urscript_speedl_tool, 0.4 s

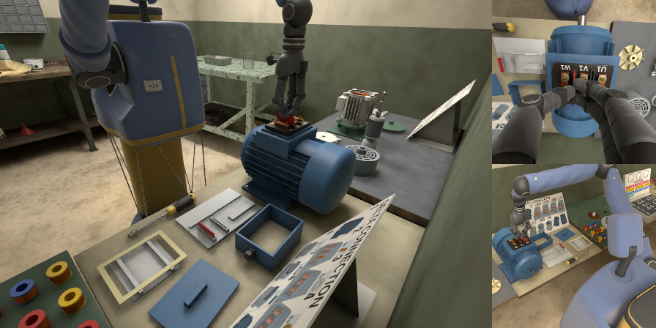R 131 241 738, 0 100 0, 69 0 72, 0, tips 0 -9 176, 15 8 178, -15 8 177. Camera 534, 1 51 86, 100 -2 0

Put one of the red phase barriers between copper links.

speedl(in_tool([-0.001, 0.000, -0.020, 0.00, 0.00, 0.00]), a=5)
rq_move(254)
set_thumb([0.000, 0.000, 0.000])
set_index([0.000, 0.003, 0.001])
set_middle([0.000, 0.004, 0.002])
